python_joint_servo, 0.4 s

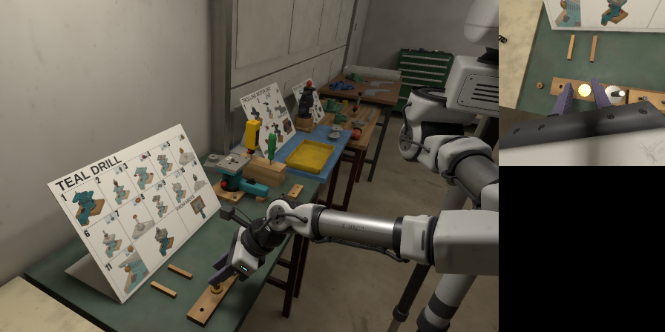R joints -117 95 110 126 128 42 -50, 573 363 68, 57 24 -79, 38 -92 0, 35. Torso joints 669. Base. Camera 302 756 593, 41 -78 -47, -87 -49 5
arm.servo_j([-2.036, 1.653, 1.926, 2.205, 2.241, 0.730, -0.873])
arm.gripper.move(0.035)
torso.move(0.669)
base.move(0.000, 0.000, 0.000)

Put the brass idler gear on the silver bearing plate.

arm.servo_j([-2.032, 1.595, 1.965, 2.181, 2.308, 0.730, -0.876])
